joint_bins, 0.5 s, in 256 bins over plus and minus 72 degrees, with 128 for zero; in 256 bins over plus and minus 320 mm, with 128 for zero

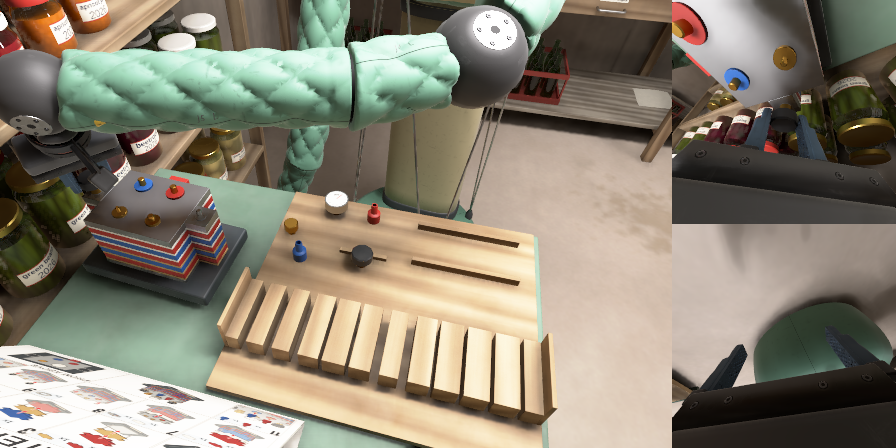R joints 23 -4 126 28 105 47 8, 267 -297 198, -36 34 -87, -87 -46 18, 110. L joints 68 -9 -74 57 83 -82 -63, 790 -373 993, -24 -35 -91, 83 -56 -1, 35. Torso joints 816. Base. Camera 1115 158 1441, -62 -25 -74, -37 93 -1

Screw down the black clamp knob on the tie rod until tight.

128 128 128 127 128 128 129 255 127 132 127 136 124 135 148 115 128 128 128 128
